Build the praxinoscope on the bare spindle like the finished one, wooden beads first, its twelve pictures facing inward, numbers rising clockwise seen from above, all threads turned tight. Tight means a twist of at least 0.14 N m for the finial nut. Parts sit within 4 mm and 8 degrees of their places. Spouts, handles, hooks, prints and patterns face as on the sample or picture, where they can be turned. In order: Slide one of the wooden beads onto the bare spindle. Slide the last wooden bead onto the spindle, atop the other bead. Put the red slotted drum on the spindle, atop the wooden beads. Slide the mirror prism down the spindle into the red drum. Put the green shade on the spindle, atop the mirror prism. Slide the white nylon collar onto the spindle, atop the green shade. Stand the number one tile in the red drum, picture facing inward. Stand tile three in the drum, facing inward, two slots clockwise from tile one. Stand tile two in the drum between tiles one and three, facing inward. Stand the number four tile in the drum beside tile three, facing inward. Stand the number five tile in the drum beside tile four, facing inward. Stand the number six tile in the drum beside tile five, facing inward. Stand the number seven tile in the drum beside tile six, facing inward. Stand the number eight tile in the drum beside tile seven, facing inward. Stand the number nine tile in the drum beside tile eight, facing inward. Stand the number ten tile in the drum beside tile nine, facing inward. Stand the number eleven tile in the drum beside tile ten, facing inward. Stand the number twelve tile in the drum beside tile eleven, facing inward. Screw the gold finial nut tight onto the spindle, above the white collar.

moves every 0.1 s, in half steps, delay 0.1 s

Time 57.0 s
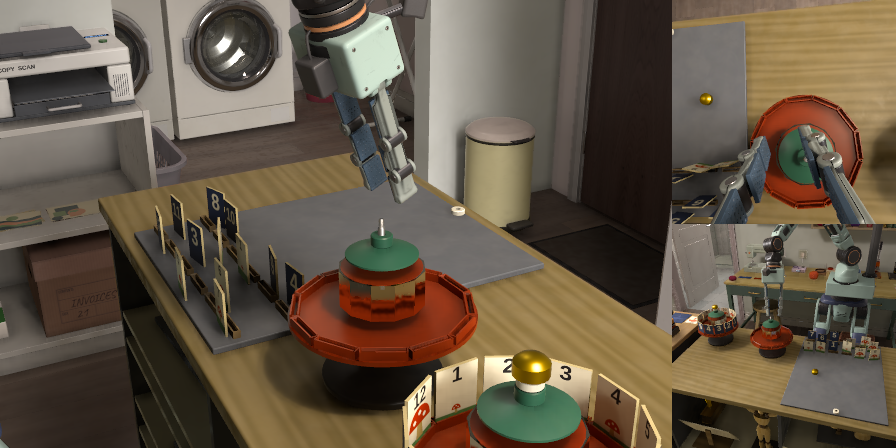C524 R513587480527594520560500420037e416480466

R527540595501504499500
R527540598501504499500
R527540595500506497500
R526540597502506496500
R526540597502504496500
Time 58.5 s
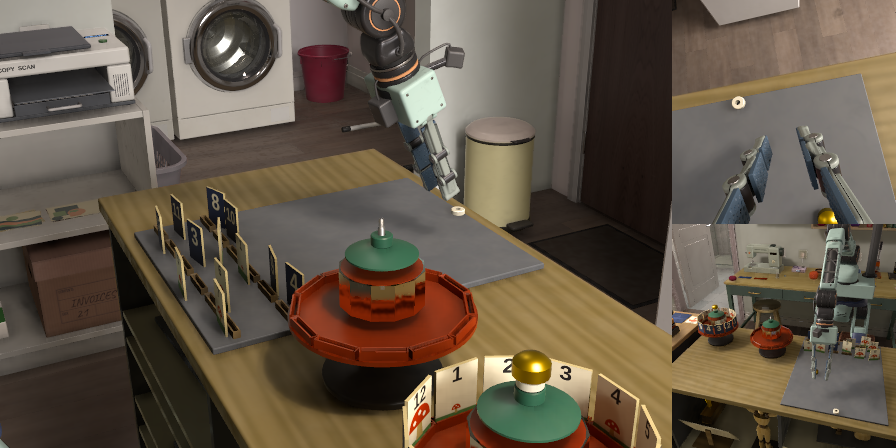C524 R535619560534592520549500413033e443510514

R524532580500504497500
R518526563501504499500
R513518546
R509510524
R504504510
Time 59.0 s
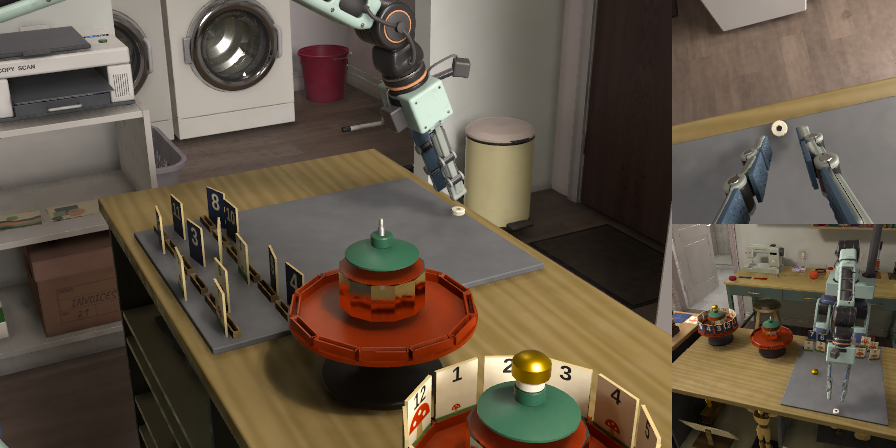C524 R541627580536591519546500411033e445529527

hold
hold
hold
R506512503
R513524507
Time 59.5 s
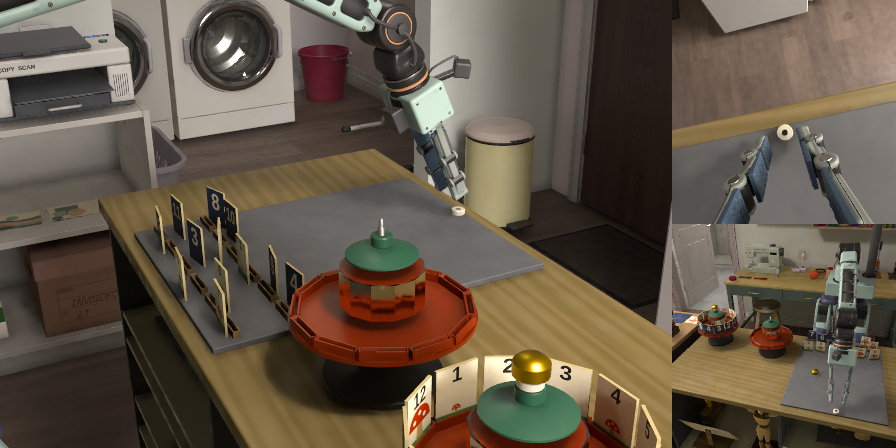C524 R542628581536591519547500411033e445530528

R514534509
R514532506
R510526504
R510518504
R506508503
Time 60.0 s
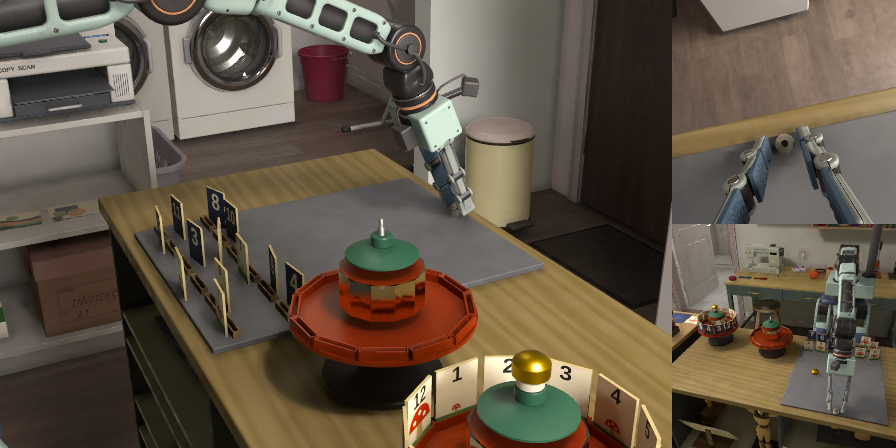C524 R545636583536591519547500411033e447542529

hold
R500500500
R500500500500500497480
hold
R500500500500500500500
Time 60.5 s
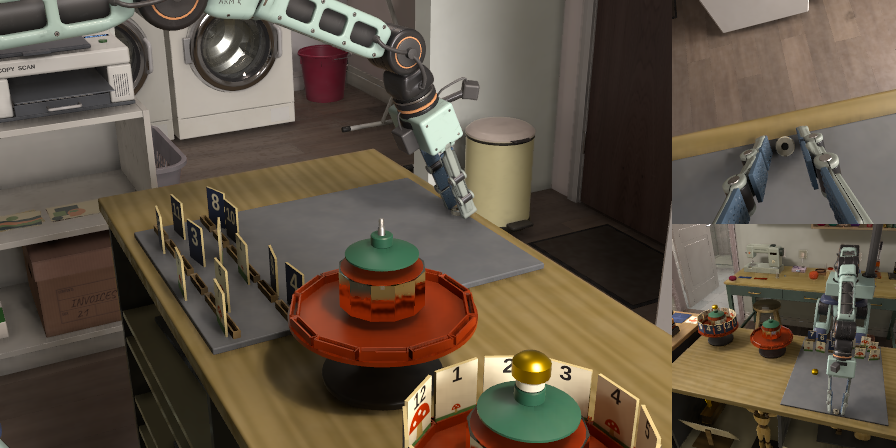C524 R545637583537591519547500412031e447543530

hold
hold
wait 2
R500502500500500500490
hold
hold
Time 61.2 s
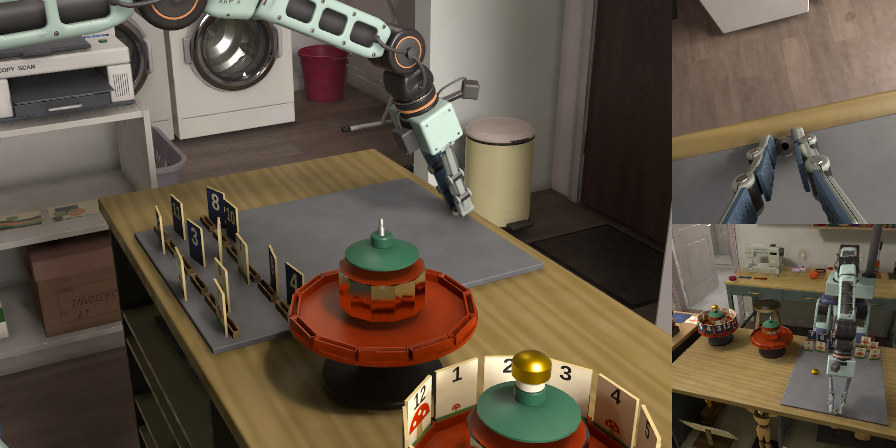C524 R545637583537591519547500411021e447543530

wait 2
R500484500
R499464496
R494440473
R483432447
R476428426500502500500
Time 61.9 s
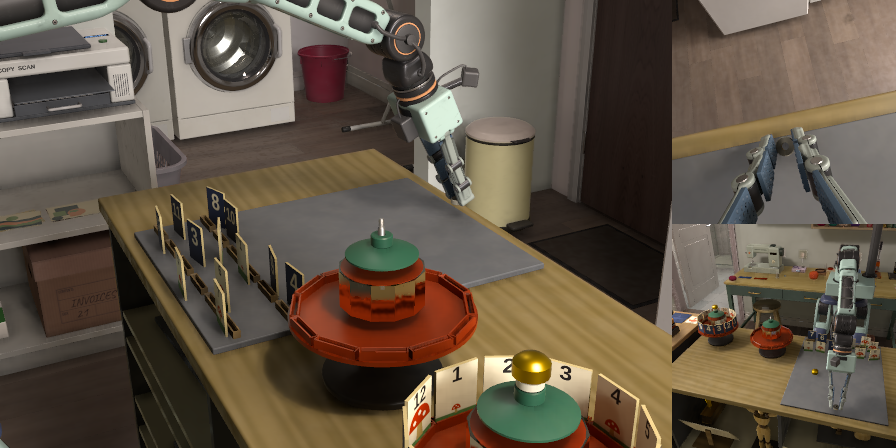C524 R545630581537591519546500411021e446535528

R472434416
R471436414500502503500
R471436412500502503500e478416436
R471438414e475428439
R472436413499502501500e468430440
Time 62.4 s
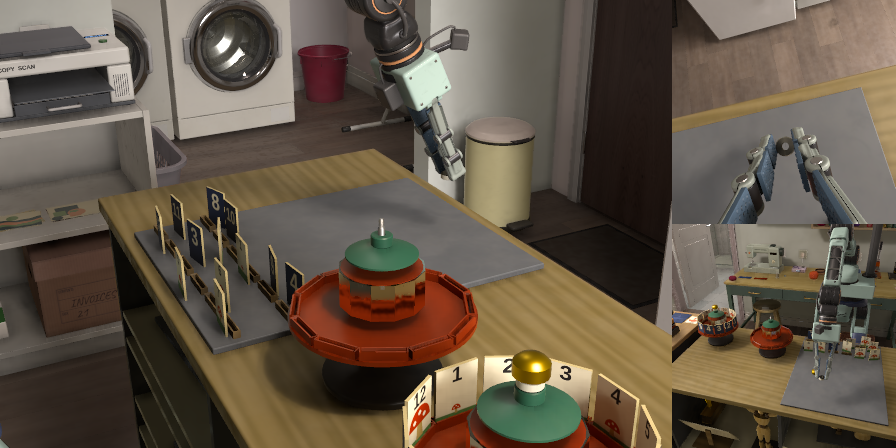C524 R538611559538590519545500411021e441506513

R472438416
R474440412499504501500
R472444410
R471448406500502503500
R470460404500502503500
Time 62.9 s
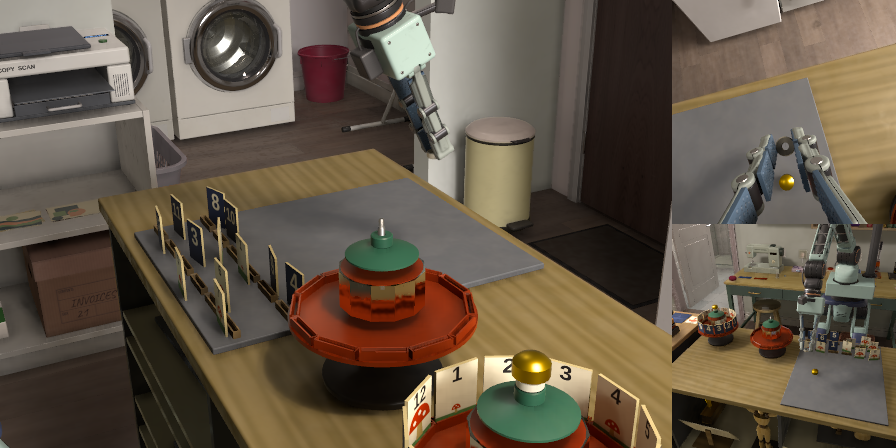C524 R530594535539590518543499410021e430488497

R470472399
R469482397499502501500
R467490393
R466496394500502500500
R467496396501502501500
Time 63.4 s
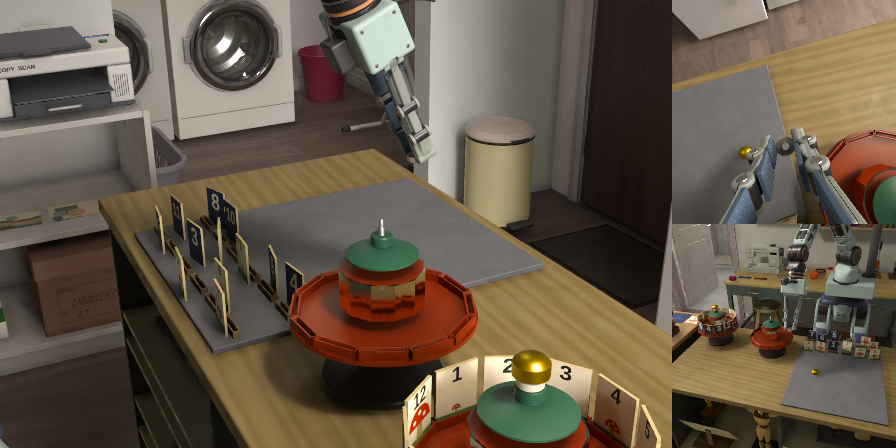C524 R521587507538591517541499409021e420479483

R469496395
R470498399500502500500
R470498407500504500500
R475498422
R482500440
